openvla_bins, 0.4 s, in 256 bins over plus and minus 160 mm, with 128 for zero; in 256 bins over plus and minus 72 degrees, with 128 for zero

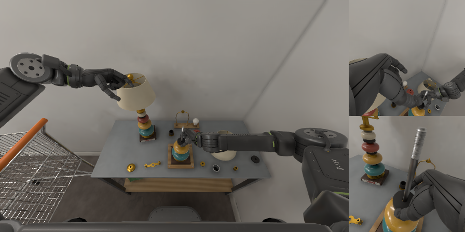R 39 133 630, -52 60 61, -5 -73 68, 28, tips 13 11 104, 12 64 105, 5 38 52, -9 36 47, -18 35 43. L -163 -83 381, 75 61 27, -40 73 -55, 39, tips 13 -4 105, 12 -74 105, 6 -36 62, -8 -34 55, -18 -33 50. Base. Head 0 48. Camera 756, 0 -67 -74

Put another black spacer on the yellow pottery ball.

128 134 134 128 128 128 39 128 123 129 127 134 130 128 128 128 128 128 128 128 128 128 128 128 128 128 128 128 124 128 128 128 128 128 128 128 128 128 128 128 128 128 128 128 128 128 128 128 128
